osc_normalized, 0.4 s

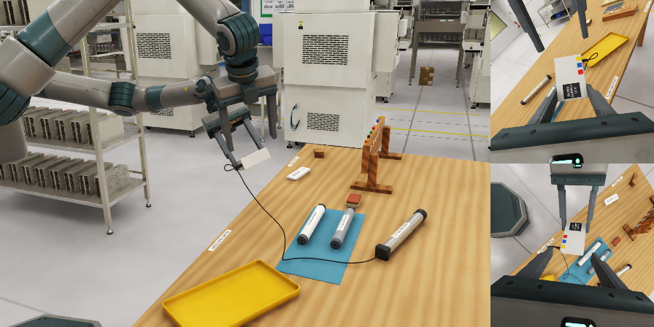R 559 -506 263, 26 23 -94, 93 -30 19, 96. L 605 -425 181, -3 -82 -57, -90 27 -34, 69. Camera 5 -1340 569, 51 79 -34, 84 -55 -2

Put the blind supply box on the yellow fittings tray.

[0.044, 0.091, -0.086, -0.043, -0.005, 0.017, -0.50, -0.027, -0.009, -0.003, 0.119, 0.094, 0.044, 0.07]
